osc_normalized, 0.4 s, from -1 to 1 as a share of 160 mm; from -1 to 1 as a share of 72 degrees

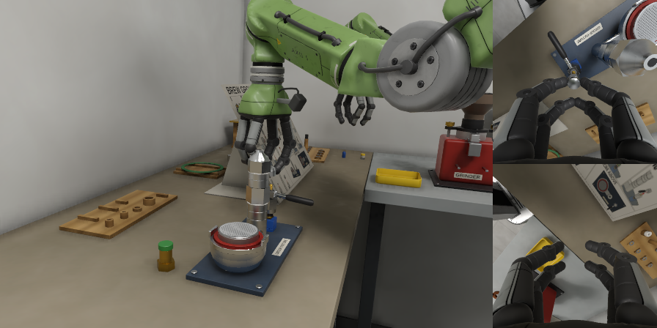R 404 -424 170, 0 0 -100, 90 -43 0, 31, tips 18 -23 146, 18 24 147, -18 24 147, -18 -24 147. L 368 103 125, 1 -1 -100, 30 96 0, 15, tips 19 14 146, 18 -18 145, -18 -5 145, -18 5 145. Base. Camera -9 682 287, 57 -79 -22, -81 -59 3

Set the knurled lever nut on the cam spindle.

[0.000, 0.000, 0.000, 0.000, 0.000, 0.000, 0.50, 0.000, 0.000, 0.000, 0.000, 0.000, 0.000, 0.000, 0.000, 0.000, 0.000, 0.000, 0.000, -0.023, 0.002, -0.088, 0.000, 0.000, 0.000, 0.99, 0.000, 0.000, 0.000, 0.000, 0.000, 0.000, 0.000, 0.000, 0.000, 0.000, 0.000, 0.000, 0.000, 0.000, 0.000]
